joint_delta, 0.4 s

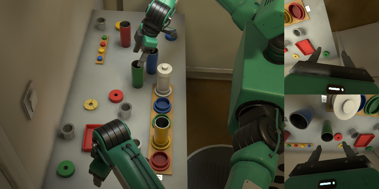R joints 105 44 -94 125 -95 77 -124, 512 -121 181, 31 16 -94, -44 90 1, 72. L joints 121 79 -105 121 98 -91 27, 474 399 211, 17 -4 -99, 25 97 0, 71. Torso joints 544. Camera 267 815 1085, 15 -63 -76, -97 -24 1

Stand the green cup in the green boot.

R478516484499468489494500
